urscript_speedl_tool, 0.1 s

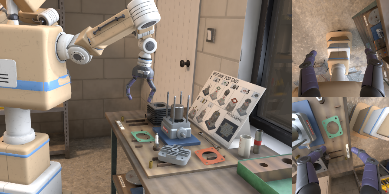R -17 339 1206, -12 99 3, -99 -11 -8, 67, tips 0 -46 146, 0 37 146. L -439 316 1402, 0 100 0, 98 0 -19, 126, tips 0 75 146, 0 -74 147. Base. Camera 529, 1 27 96, 100 -4 0

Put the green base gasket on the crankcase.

speedl(in_tool([0.103, -0.062, 0.216, -0.07, -0.07, -1.08]), a=5) # right
rq_move(105) # right
set_thumb([0.000, 0.000, 0.000]) # right
set_index([0.000, 0.000, 0.000]) # right
speedl(in_tool([0.000, 0.000, 0.000, 0.00, 0.00, 0.00]), a=5) # left
rq_move(0) # left
set_thumb([0.000, 0.000, 0.000]) # left
set_index([0.000, 0.000, 0.000]) # left
set_base([0.000, 0.000, 0.00])
